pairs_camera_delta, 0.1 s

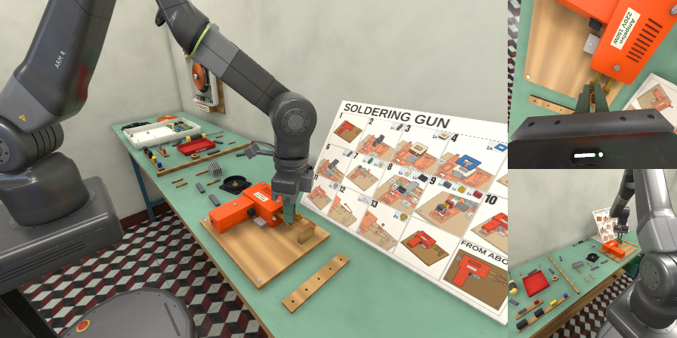R 80 103 518, 5 88 47, 38 -45 81, 8. Base. Camera 402, -5 -88 -47

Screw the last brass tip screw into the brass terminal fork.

position x=+1 y=+0 z=+1 rotation rx=+1.4 ry=+22.9 rz=+12.1 grip=-8 | base forward=+0 left=+0 turn_left=+0.0
